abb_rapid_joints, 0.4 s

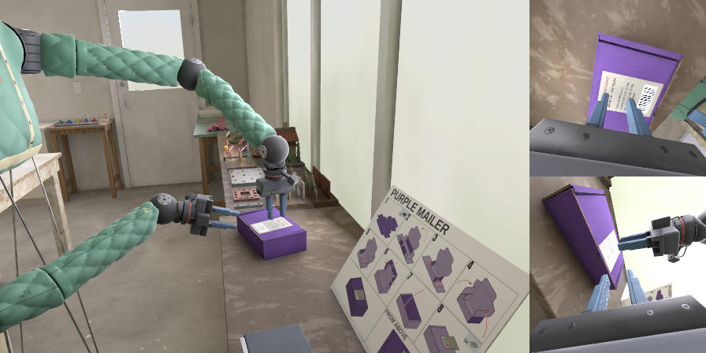R joints 12 16 -50 107 -40 -52 -29, 711 57 108, 95 14 -28, 27 4 96, 30. L joints 81 28 -110 83 84 -65 -11, 843 113 95, 0 0 -100, -93 -37 0, 32. Torso joints 866. Base. Camera 779 -999 560, 3 96 -29, 100 -4 -4
T_ROB_R: MoveAbsJ [11.7,16.2,-50.4,107.1,-40.0,-52.1,-28.7], vmax, fine, tool0;
T_ROB_R: g_MoveTo 29.7;
T_ROB_L: MoveAbsJ [80.9,28.4,-110.0,82.6,83.8,-64.6,-11.3], vmax, fine, tool0;
T_ROB_L: g_MoveTo 31.6;
Set_torso [866.5];
Set_base [0.0,0.0,0.0];

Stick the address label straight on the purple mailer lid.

T_ROB_R: MoveAbsJ [15.4,22.9,-47.7,115.9,-17.3,-63.9,-39.6], vmax, fine, tool0;
T_ROB_R: g_MoveTo 53.7;
T_ROB_L: MoveAbsJ [80.7,28.6,-111.0,86.0,83.3,-64.2,-8.2], vmax, fine, tool0;
Set_torso [867.6];
Set_base [-0.1,0.1,0.0];
